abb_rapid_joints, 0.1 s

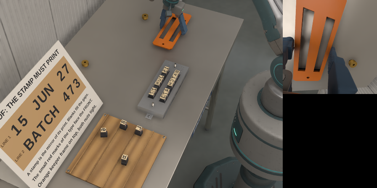R joints 48 45 93 10 34 53, 476 -459 24, 18 -6 -98, 93 -32 19, 90. Torso joints 180. Base. Camera 446 913 1129, 6 -65 -76, -100 -10 0
MoveAbsJ [47.9,44.5,92.7,9.8,33.5,53.4], vmax, fine, tool0;
g_MoveTo 90.0;
Set_torso [180.2];
Set_base [0.0,0.0,0.0];

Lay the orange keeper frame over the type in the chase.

MoveAbsJ [47.9,44.5,92.6,9.7,33.7,53.4], vmax, fine, tool0;
g_MoveTo 75.0;
Set_base [0.2,0.1,0.0];
